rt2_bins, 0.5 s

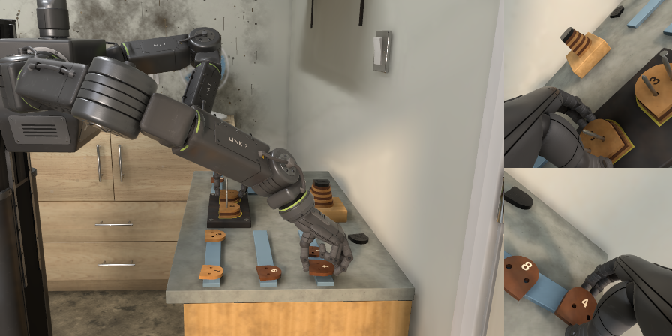R 610 -326 21, 0 0 -100, 99 -14 0, 40, tips 12 9 104, 20 62 105, 5 62 105, -8 34 52, -17 33 47. L 442 47 37, 0 4 -100, -100 0 0, 43, tips 13 -7 105, 20 -63 106, 5 -63 106, -9 -35 47, -18 -35 43. Base. Camera 439 -1103 423, 5 96 -27, 100 -4 2

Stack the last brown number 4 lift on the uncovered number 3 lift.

0 92 189 158 128 126 135 173 128 128 128 128 128 128 128 128 128 128 128 127 127 128 126 128 143 149 128 128 128 59 128 137 128 128 116 128 128 116 128 128 128 129 128 129 130 128 128 128
